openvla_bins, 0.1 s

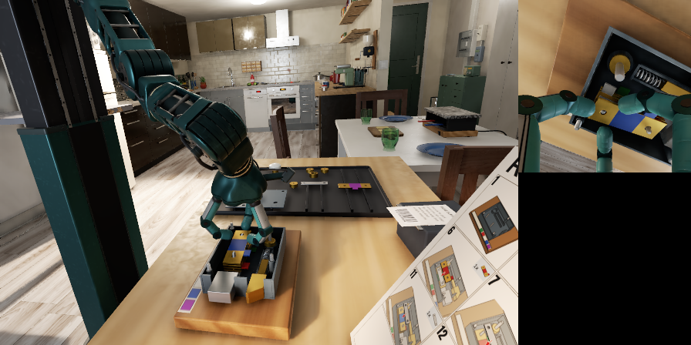R -32 123 570, 3 90 43, -28 42 -87, 32, tips 0 -21 136, 22 13 137, -23 13 136. Base. Camera 1154, -7 -94 -33

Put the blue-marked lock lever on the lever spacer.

128 128 128 128 128 128 63 128 128 128 130 129 128 127 129 128 128 128 128
